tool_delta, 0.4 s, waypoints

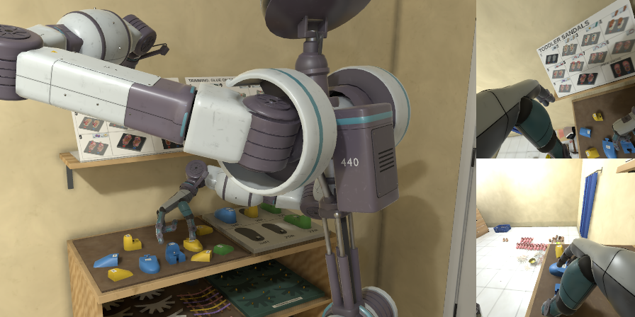R -204 590 1432, 20 83 -52, -93 0 -36, 57, tips 22 5 153, 21 111 155, 9 54 92. L -348 167 1349, 0 100 0, 77 0 -64, 119, tips 22 14 152, 30 -130 154, 6 -130 154. Camera 688, 0 22 98, 100 0 0

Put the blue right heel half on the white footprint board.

R460507491511500484501t500499500i500500500m500501499 L500499501500500500500
